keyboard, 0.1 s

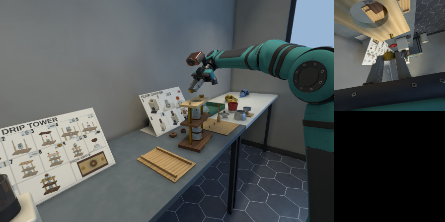R 126 122 778, -63 60 -49, 62 0 -79, 26. Camera 443, -2 29 96, 100 6 0

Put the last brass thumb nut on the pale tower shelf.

> a3 f3 s4 x10
